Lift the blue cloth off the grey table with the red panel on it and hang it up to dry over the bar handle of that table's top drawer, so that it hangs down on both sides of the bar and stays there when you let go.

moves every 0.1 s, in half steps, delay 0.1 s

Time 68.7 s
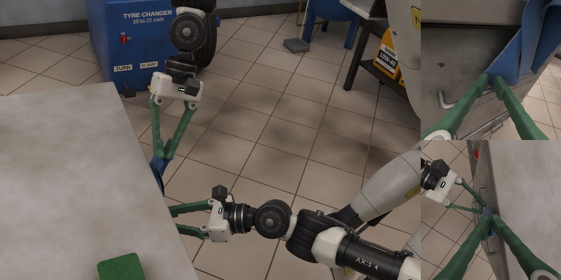C539 R489648417485589457413468464002e515563521 L488686408407531520521500598013e618650343

hold
hold
hold
hold
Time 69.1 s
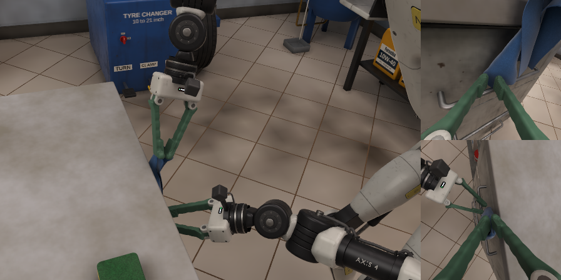C539 R489648417485589457413468464002e515563521 L488686408407531520521500598013e618650343

hold
hold
hold
hold
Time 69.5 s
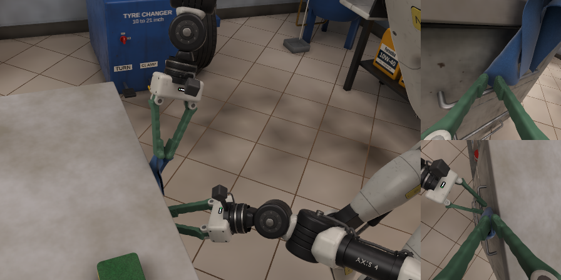C539 R489648417485589457413468464002e515563521 L488686408407531520521500598013e618650343

hold
hold
hold
hold
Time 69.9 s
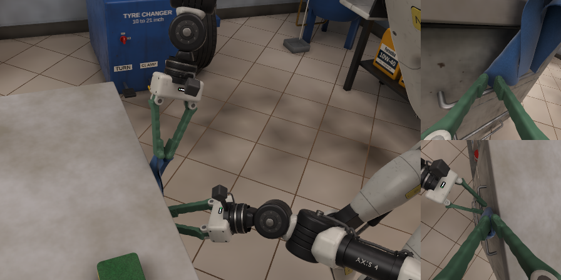C539 R489648417485589457413468464002e515563521 L488686408407531520521500598013e618650343

hold
hold
hold
hold
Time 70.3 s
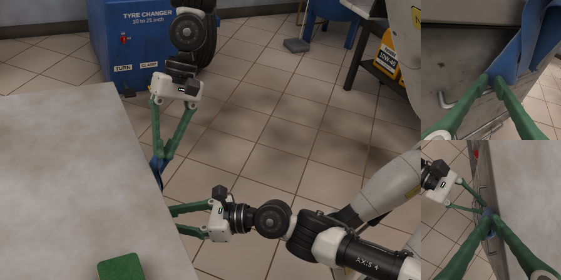C539 R489648417485589457413468464002e515563521 L488686408407531520521500598013e618650343

hold
hold
hold
hold
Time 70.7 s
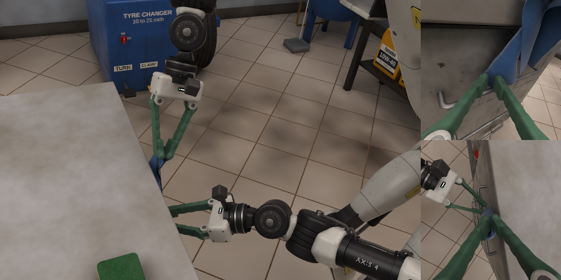C539 R489648417485589457413468464002e515563521 L488686408407531520521500598013e618650343

hold
hold
hold
hold
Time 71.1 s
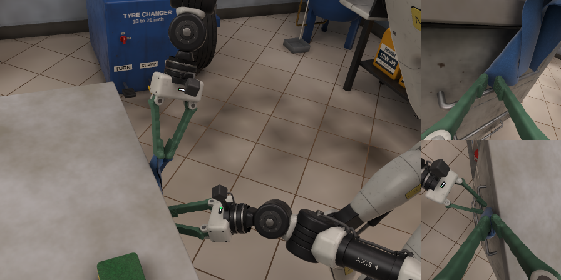C539 R489648417485589457413468464002e515563521 L488686408407531520521500598013e618650343

hold
hold
hold
hold
